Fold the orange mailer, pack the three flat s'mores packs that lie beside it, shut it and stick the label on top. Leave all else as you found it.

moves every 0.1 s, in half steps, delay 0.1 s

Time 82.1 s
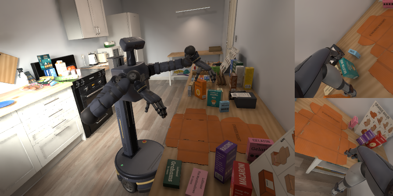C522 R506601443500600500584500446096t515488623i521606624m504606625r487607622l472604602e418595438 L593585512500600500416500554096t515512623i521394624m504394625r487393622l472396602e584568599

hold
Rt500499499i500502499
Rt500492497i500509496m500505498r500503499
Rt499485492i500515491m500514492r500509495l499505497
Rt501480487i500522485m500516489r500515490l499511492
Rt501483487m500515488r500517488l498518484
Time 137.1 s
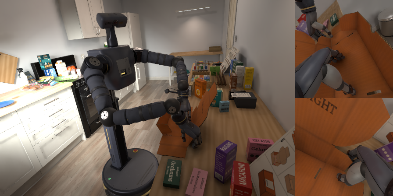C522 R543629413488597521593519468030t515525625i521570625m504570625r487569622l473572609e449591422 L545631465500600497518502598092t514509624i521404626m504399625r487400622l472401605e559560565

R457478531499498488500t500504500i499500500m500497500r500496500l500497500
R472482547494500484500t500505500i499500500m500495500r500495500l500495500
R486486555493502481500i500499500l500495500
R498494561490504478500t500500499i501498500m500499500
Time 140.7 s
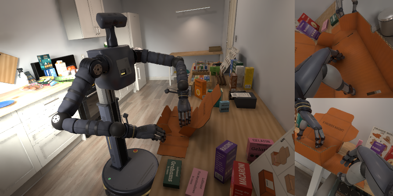C522 R507626421555579525583446487024t515527624i521566626m504566626r487567622l473569609e386594428 L545631465500600497518502598092t514509624i521404626m504400625r487400622l472401605e559560565

R480520495485498467500
R482520496483500466500
R485520495483500466500
R485524495485500465500t500499500i500501500m500501500r500501499l500501500
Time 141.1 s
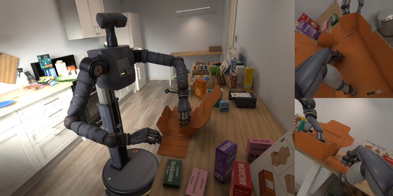C522 R503629420572567518569428494026t515526624i521567626m504567626r487568622l473569609e386608451 L545631465500600497518502598092t514509624i521404626m504400625r487400622l472401605e559560565

R484526492485500465500
R482532492487502466500t501499500i500501500m500501500r500502500l500502500
R481542489490502465500
R481554489494500464500t500498500i500502500m500502500l500502500
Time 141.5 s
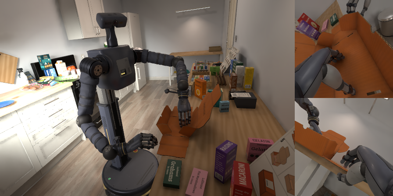C522 R498634418589544511544410503028t515526624i521568626m504568626r487569622l473571609e395616466 L545631465500600497518502598092t514509624i521404626m504399625r487400622l472401605e559560565

R483564488499498464500
R486570487503498469500t500499500m500501500
R502556486505498476500
R524536482503498484500
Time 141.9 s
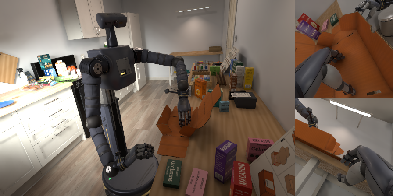C522 R494646416598519511519402502031t515524624i521570626m504570626r487570622l473572609e410619464 L545631465500600497518502598092t514509624i521404626m504400625r487400622l472401605e559560565

R543518478
R556504479500498500500
R550486481501496503500
R535466481500494504500e494500493
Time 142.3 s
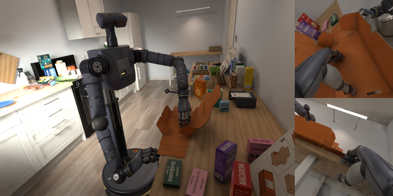C522 R503648413598513512513401502031t515524624i521570626m504570626r487570622l473572609e423618455 L545631465500600497518502598092t514509624i521404626m504400625r487400622l472401605e559560565

R521446483498492508500e467504505
R512434488499492511500t500499500m500501500r500502500l500501500e458504509
R516426490499492513500r500507502e459498503
R525424494497490516500m500502500r499510503e463496494
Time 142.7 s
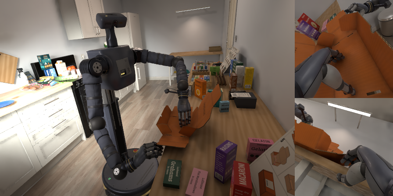C522 R506638410597518517518402503031t515524624i521570626m504569625r488563619l473572609e419618455 L545631465500600497518502598092t514509624i521404626m504400625r487400622l472401605e559560565

R529428498495488520500t500499500i500501500m500503500r500504500l500501500e468492483
R531432499495486520500r500501500e474488470
R532438508494486522500t500497500i500504500m500503500r500501500l500503500e475484464
R534442522493486525500t500499500m500500499r500499500l500501500
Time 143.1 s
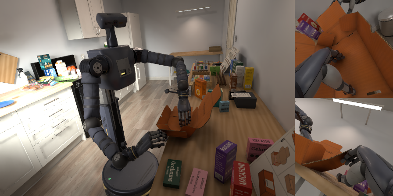C522 R511623410592531525530405508033t515523624i521570626m504572625r487573622l473573609e412616451 L545631465500600497518502598092t514509624i521404626m504400625r487400622l472401605e559560565

R536450536492486527500t500495500i499508500m500503500r500503500l500504500
R537458543490484526500t500499500i499505500m500501500r500501500l500501500
R536466545490480526500t500494500i500509499m500505500r500506500l500505500
R535474544488478525500t500498500i500505500m500501500r500502500l500501500
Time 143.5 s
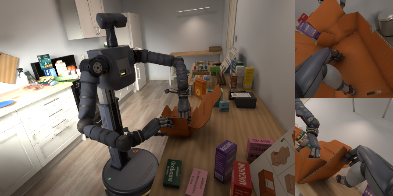C522 R518612418581550532546413519040t515520624i520575625m504574625r487574622l473577609e408612442 L545631465500600497518502598092t514509624i521404626m504399625r487400622l472401605e559560565

R528482539489476524500t500494500i501509499m500505500r500506500l500506500
R522488534490476522500i501507500m500504500
R518494533491482516500i501506500e515476463
R517500534494490508500
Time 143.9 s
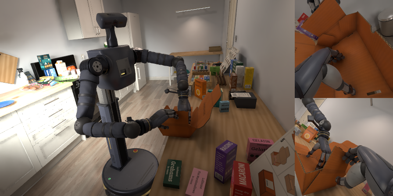C522 R523608428562567540557426536052t515514624i521583625m504579625r487580622l473582609e410605431 L545631465500600497518502598092t514509624i521404626m504400625r487400622l472401605e559560565

R514502531498496504500i500502500
R511502520i500501500
R503502495i500500501
R493500466i501499501
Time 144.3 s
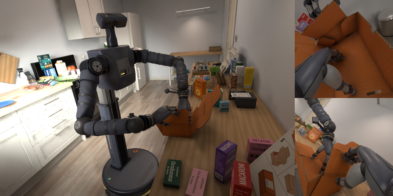C522 R525608434560569540557428539054t515513624i521584625m504580625r487581622l473583609e412604429 L545631465500600497518502598092t514509624i521404626m504400625r487400622l472401605e559560565

R486498443i501498501
R483502433499500502500i501497500
R482508430498500504500i500497500
R482514430497500505500
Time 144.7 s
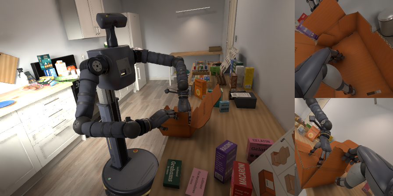C522 R521607422559570540558428539053t515513624i522582626m504580625r487581622l473583609e412602426 L545631465500600497518502598092t514509624i521404626m504400625r487400622l472401605e559560565

R483520431497500507500i500498500
R483526433496500509500
R484530438494500508500
R487536446494500508500e508482482
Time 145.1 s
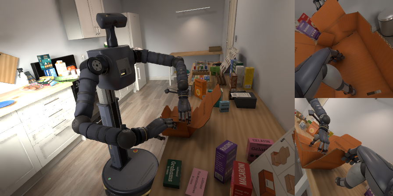C522 R516611408556574538561432541052t515513624i521580626m504580625r487581622l473583609e413598422 L545631465500600497518502598092t514509624i521404626m504400625r487400622l472401605e559560565

R492532461
R497520479498500504500
hold
R503504497
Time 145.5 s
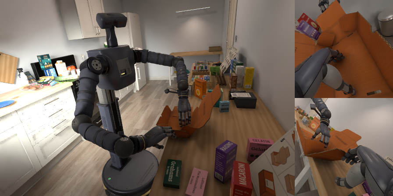C522 R514616401553576536563435543052t515513624i521580626m504580625r487581622l473583609e415596419 L545631465500600497518502598092t514509624i521404626m504400625r487400622l472401605e559560565

hold
hold
R505494489496510509500t500499500i500501500m500501500r500501500l500501500 L502512505
R504482482493520519500t500498500i500503500m500502500r500502500l500502500 L502492505t501492502i500499500
R504470482494526523500 L502464505502498501500t501498501i500496500m500500501r500498500l500498499
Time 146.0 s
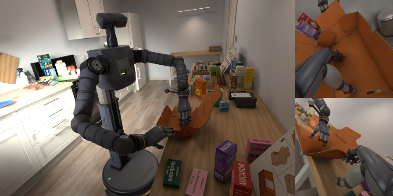C522 R514616399552579532568439541053t515513624i521580626m504581625r487581622l473583609e414595419 L545631465500600498518502598090t514506625i521404626m504398625r487400622l472401605e559560565

R505462489495526524500t500497500i500503500m500503500r500503500l500503500 L502440505500494500500t501502499m501500500r500499500l500499499
R505454504503520528500 L505450513500482500500t500505499m500499500r500499500e509468519
R510450518508514530500t501497500i499503500m500503500r500503500l500502500 L512474523503468499500t500501499i500502499m500502499r500502500l500501501
R515460529511506534500l500501500 L516490527503462499500t500496501i500501500m500501500
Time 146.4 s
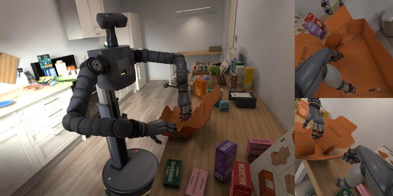C522 R515607398539589524585455529058t514510624i521583626m504584625r487584622l473587609e408588414 L546621467500600499508501600092t515507625i521400626m504399625r487399622l472400604e561555568

R515470535512500536500t500497500i500503500m500503500r500503500l500501500 L517492525501462498500t500497500i500500499m500503500r500503500l500500501
R512476541509496537500l500502500 L515494525501462498500t500497500i500501500l500502501
R511482543508492535500t500496500i500503500m500503500r500503500l500501500 L514492526501462498500t500490501i500506501m500504500r500504500l500504502
R517488550508488535500l500502500 L514492526501462498500t500499500i500503500m500501500
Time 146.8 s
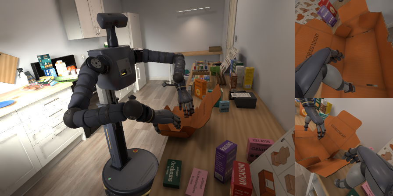C522 R516602405517594530593474526064t515508624i521586626m504586625r487587622l473589609e414581408 L549620472501600500483500599086t515503625i521401626m504402625r487402622l472401605e561555573

R522496557506482531500t500496500i500503500m500504500r500504500l500503499 L515492525499462497500t500493501i500504501m500503500r500504500l500502501
R528510559497474516500m500503500 L517494525496462498500t500503499i500499499m500503500
R531522556490470502500t500497500i500503500m500503500r500503500l500504499 L517494525496462498500t500500499i500502499m500505500r500504500l500503501
R530528549487468494500 L516492523497462497500i500501499m500504500e498506508
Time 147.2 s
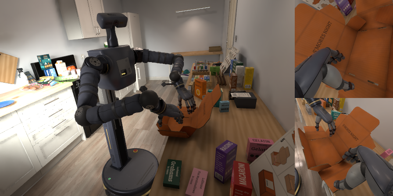C522 R520601417494594533592493539071t515504624i521589626m504590625r487591622l473591608e428579407 L553618478503600500456502590077t515497626i521406626m504405625r487406622l472405607e561558578

R529530542485466489500t500497500i500503500m500503500r500503500l500503499 L516494523496462494500t500498499i500504500m500505500r500504500l500503501e499504506
R526534538485466484500 L516494523496464494500t500496500i500505500
R526534538485468484500t500497500i500503500m500503500r500503500l499504499 L518494524494464495500t500493500m500502500r500504500l500503501
R528534539486468487500 L520494523493464492500t500497500m500503500
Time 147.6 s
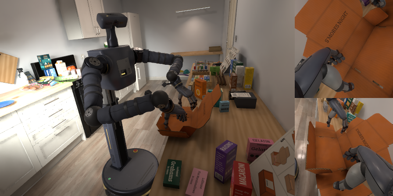C522 R526608426494598521579492561077t515501624i521593626m504593625r487594622l473594607e437582410 L556617483507600498433506574072t515497624i521409625m504411625r488410622l472408608e560559580

R529534542486466487500t500497500i500503500m500503500r500503500l500503499 L523496522493464492500t500495500i500503500r500504500l500504501
R528538544485466489500 L524496520493464492500t500485499i500508500m500506499
R529542546487466490500t500496500i500504500m500504500r500504500l500504498 L526498521493464490500t500496500i500505500m500505500r500504500l501504500
R533550557487466494500 L528500520493464490500t500496500i500503500m500502500e497510492
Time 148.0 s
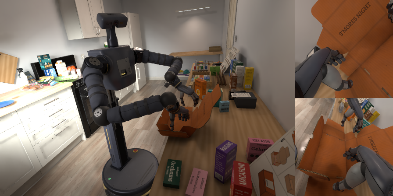C522 R533617436500600508558494581084t515497624i521596626m504596625r487597622l473597606e444585414 L562615488514599494414515549054t515485624i521416625m504415625r488415622l472413609e559563581

R533556563490468498500 L534504518491464491500t500493499i500506500m500505500r500505500l500505500e497510492
R522554548494478499500 L536514517490464498500t500501500i500501500m499500500e494516493
R510550522496490498500 L535524514493464506500t500494500i500504500m500503500r500506500l500505500e495518496
R502542505 L530530507495470515500t500501500i500503500m500503500r500503500l500503500
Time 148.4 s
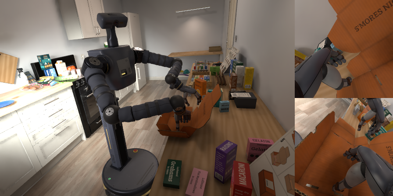C522 R539628446500600502541498591089t515495624i521599626m504599625r487599622l472599605e454587421 L570617492519598492405521523048t515483624i521420625m504419625r488420622l472418609e558565580

R497534501500500500500 L522536499495478524500t500497500i500505500m500505500r500505500l500504500
R496524498t500501500 L513536495497488531500i500505500m500505500l500504500
L505536494500494538500t500497500i500505500m500505500r500505500l500505500
Rt500503500m501501501 L499534488505504537500t500497500m500505500
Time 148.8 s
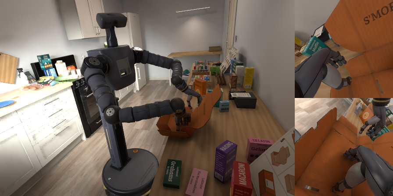C522 R540631447502600501540498592091t515493624i521599626m503598624r487599622l472599605e455589422 L573625493501600491400502509041t515480624i521426625m504424625r488425622l472423609e557569579

L494530484506510531500t500497500i500504500m500505500r500504500l500504500
Rt500504501i500500499 L491520487504516524500t500499500i500501500m500500501
Rt500504501m500502501 L487510494500518520500t500491499i500505499m500501500r500502500
Rt500505502m500502502 L484496506492516518500t500499500i500501500
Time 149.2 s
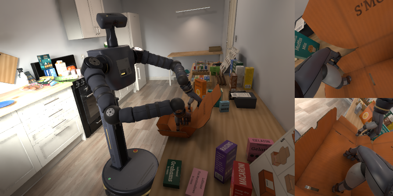C522 R540631447502600501540498591091t515493624i521598625m504598624r487599622l472599605e455589422 L570630490479598495403480516034t515478624i521429625m504428626r488429622l472428609e557570577

L475484517486512516500t500493499i500505499m500504499r500504500l500504500e500490548
Rt500505501 L463476514489510506500t500500501i500501501m500503500e501486540
Rt500505501 L452472500492508494500t500498500i500499500m500504500r500505500l500505500
L449476481492506483500t500498500m500504500r500505500l500505500
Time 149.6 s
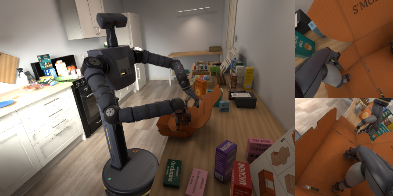C522 R540631447502600501540498591090t515493624i521599625m504598625r487599622l472599605e454589422 L563626493472595490407475527026t515472624i521431626m504431625r488433622l472431609e557568585

Rt500506501m500503501 L452482465491504476500t500496500m500505500r500505500l500505500
L459490450493500472500m500504500
L469496444494496469500t500497500m500504500
Rt500506501 L479506440496492465500t500496499i500503500m500501500
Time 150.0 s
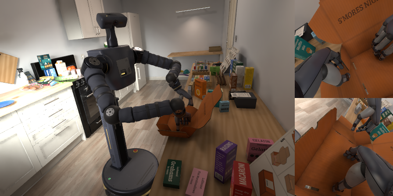C522 R540631447502600501540498591090t515494624i521599625m504598625r487599622l472599605e454589422 L553622485489598485404494529021t515469624i521430625m504436625r488438622l472436609e556571580

L490512440498492466500t501487496i500509499m500503499
Rt500506501 L499518445500490467500t502477491i500514496m500506497e483516422
L506518454498490471500t503476490i500514496m500507497
Rt500507501 L506512472498494481500t502485494
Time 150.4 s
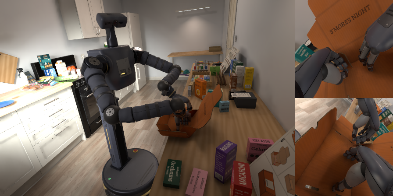C522 R540631447502600501540498591090t515494624i521599625m504599625r487599622l472599605e454589422 L552624473515597484404519522000t517453619i520441623m504441623r488438622l472437609e553575563

Lt500497499i500503499m500502500
Lt500505503i500501501m500499502
Lt498518506i500493502m500495503
Li500498502
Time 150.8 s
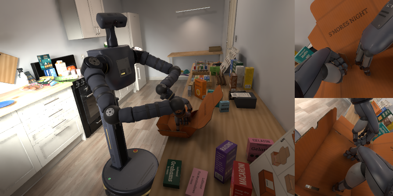C522 R540631446502600501540498591090t515494624i521599625m504599625r487599622l472599605e454589422 L553625471521596483405524520000t516451619i521441623m504444623r488438622l472437609e552577558

hold
L506504496
hold
Li501500501
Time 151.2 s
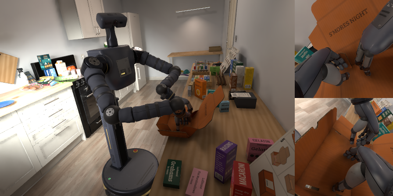C522 R540631446502600501540498591090t515494624i521599625m504599625r487599622l472599605e454589422 L553625471521596483405524521013t514467624i521439625m504439625r488438622l472437609e552577558

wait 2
Li500499500
Rt499507501
hold
Rm500501500 L503500503502502505500
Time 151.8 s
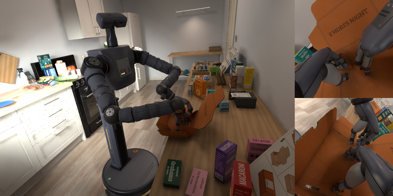C522 R540631446502600501540498591090t515494624i521599625m504599625r487599622l472599605e454589422 L553625471521596483405524521013t514467624i521439626m504439625r488438622l472437609e552577558

Rt500508502 L500496513501504512500
L500490529502508521500
L503488546502508529500
L513490554501508536500
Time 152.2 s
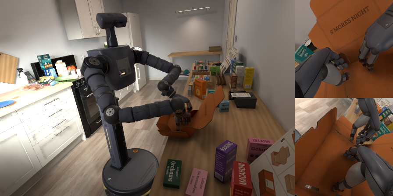C522 R540631447502600501540499591090t515495625i521599625m504599625r487599622l472599605e455589422 L552624475510598483404514525013t514467624i521439626m504439625r488438622l472437609e553576563

Rm501501501 L522496558502508538500e516472584
L527502556506508531500t501503500i500497500m500497500r500497500l500497500e511472576
L527506552508506521500e506478560
Rt499508501m500500502 L513510548511508505500t500503500i500497500m500496500r500496500l500496500e501486542
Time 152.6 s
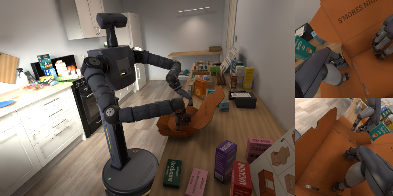C522 R540631447502600501540499591090t515494625i521599625m504599625r487599622l472599605e454589422 L555623488485598486405490530016t515469624i521437626m504438625r488437622l472435609e556570580

L490512546512512483500t500502500m500498500r500498500e499494526
L469514543513516471500t500502500i500498500m500498500r500498500l500498500
L461512542514518469500
L456512539513520471500t500502500i500498499m500498500r500498500l500498500
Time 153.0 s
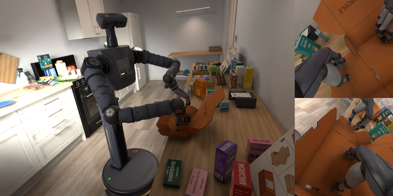C522 R539631447502600501540498591090t515495624i521599625m504599625r487599622l472599605e454589422 L551625499497600496408498538022t515471624i521435626m504435625r488434622l472432609e556569587

L448514538513522473500t500502500
L442516531506520477500t500503500i500498500m500498500r500498500l501498500
L441518519495510478500e487530490
Rt500509501 L450516508484498482500i500498500m500498500r500498500l500498500
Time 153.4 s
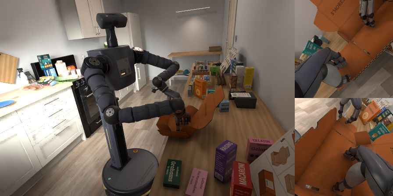C522 R540631447502600501540498591090t515494624i521599625m504599626r487599622l472599605e454589422 L540627507516599501415514551026t515474624i521433625m504433625r488432622l472430609e555573588

L464512497475488488500r500499500
L478508490468484492500t500501500r500499500
L485506484467484491500
L490504484467482491500t500501500i500499500m500499500r500499500l500499500
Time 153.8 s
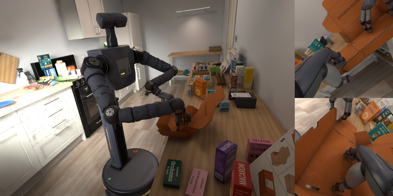C522 R540631446502600501540498591090t515495624i521599625m504599626r487599622l472599605e454589422 L533629505527595483414531539029t515475624i521431625m504431625r488431622l472429609e550581586

Rm500499500 L491504487468482492500e480534486
L501498489473486492500
L520490489481490493500
L537484486493496501500t500499500m500501500r500502500l500502500
